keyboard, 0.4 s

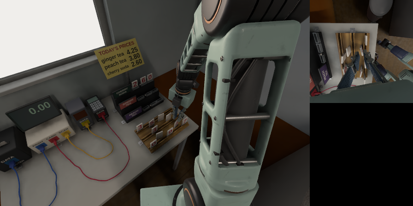R 113 574 425, 0 100 1, 80 0 -59, 16. Base. Head -5 48. Camera 665, 0 74 67, 100 0 0

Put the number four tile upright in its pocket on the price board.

> d1 f15
